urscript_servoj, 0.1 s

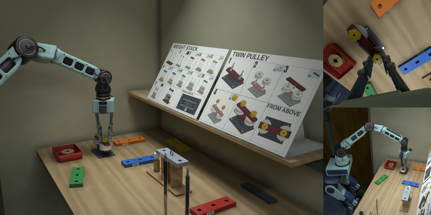R joints -17 51 -29 72 26 62 120, 642 9 94, 1 1 -100, 71 -70 0, 29. Torso joints 310. Camera -325 -1220 628, 72 65 -25, 67 -74 0
servoj([-0.3000, 0.8965, -0.5076, 1.2584, 0.4499, 1.0903, 2.0942])
rq_move(201)
set_torso([0.310])

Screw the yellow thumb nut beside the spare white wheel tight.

servoj([-0.3444, 0.9242, -0.5993, 1.2496, 0.5331, 1.1225, 2.5073])
rq_move(228)
